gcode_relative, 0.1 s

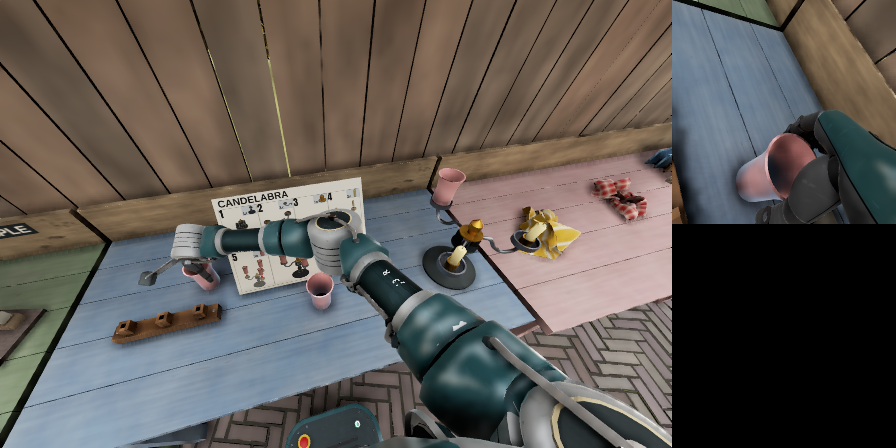R 568 285 82, 1 0 -100, 77 64 0, 82, tips 15 -1 124, 21 95 125, 4 96 125, -13 95 121, -28 99 105. Base. Camera 132 -20 662, 66 -17 -74, -25 -97 0

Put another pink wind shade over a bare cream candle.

G91 G1 X-0.9 Y-0.4 Z0.7 A0.0 B0.0 C0.0 S59.4
M100 (thumb) 0.1 3.5 0.1
M100 (index) -0.1 -3.3 0.1
M100 (middle) 0.0 -2.5 0.0
M100 (ring) 0.0 -3.1 0.0
M100 (little) 0.1 -4.0 0.5
